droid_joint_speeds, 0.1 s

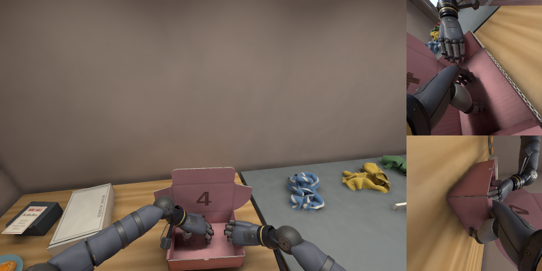R joints -7 42 -15 112 61 -40 -82, 467 -220 31, 64 -4 -76, 12 99 5, 14, tips 14 36 122, 21 65 125, 4 64 124, -12 64 122, -27 66 109. L joints 52 14 -75 74 83 -57 -52, 475 -66 18, 0 -2 -100, 16 99 -2, 62, tips 14 -8 124, 21 -85 125, 3 -85 125, -13 -86 122, -28 -88 109. Torso joints 749. Base. Head -12 30. Camera 133 -17 686, 85 -18 -49, -21 -98 0

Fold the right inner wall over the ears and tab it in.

[0.06, -0.05, -0.06, -0.11, -0.05, -0.02, 0.01, 1.00, -0.001, 0.018, -0.011, -0.005, -0.012, -0.009, -0.001, -0.017, -0.005, 0.000, 0.000, 0.000, 0.000, 0.000, 0.000, 0.00, -0.02, 0.01, -0.06, 0.03, -0.01, -0.04, 0.51, 0.000, 0.000, 0.000, 0.000, 0.000, 0.000, 0.000, 0.000, 0.000, 0.000, 0.000, 0.000, 0.000, 0.000, 0.000, -0.001, 0.000, 0.000, 0.00, 0.00, 0.00]
